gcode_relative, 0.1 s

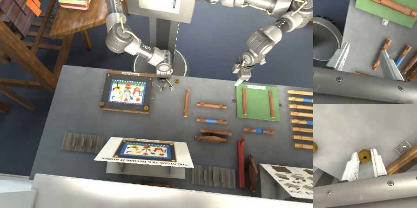R 433 82 15, 1 0 -100, 87 -49 1, 24. L 377 468 182, 0 0 -100, 98 19 0, 63. Base. Camera 976 147 1179, -35 -6 -94, -20 98 1

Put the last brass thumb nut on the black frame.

T1 G91 G1 X0.4 Y0.2 Z9.7 A0.0 B0.0 C0.0 S13.5
